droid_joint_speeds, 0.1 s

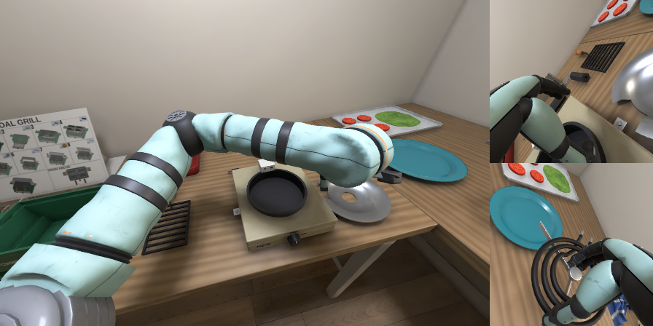R joints 132 78 -115 83 -105 74 -153, 626 -357 205, -7 2 -100, 95 -30 -7, 59, tips 11 -3 104, 19 69 105, 5 69 105. L joints 106 39 -72 108 105 -135 156, 534 30 135, 16 6 -99, -93 -33 -17, 81, tips 15 -2 92, 19 -93 103, 2 -100 102. Torso joints 174. Base. Head 26 28. Camera 191 39 440, 67 39 -63, 43 -90 -10

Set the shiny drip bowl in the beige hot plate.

[0.06, 0.01, 0.00, 0.00, -0.01, 0.06, -0.03, 0.45, 0.000, 0.000, 0.000, 0.000, 0.000, 0.000, 0.000, 0.000, 0.000, 0.02, -0.58, 0.18, -0.48, -0.34, 0.19, -0.50, 0.01, 0.000, 0.000, 0.000, 0.000, 0.000, 0.000, 0.000, 0.000, 0.000, -0.016, 0.000, 0.000, 0.00, 0.00, 0.00]
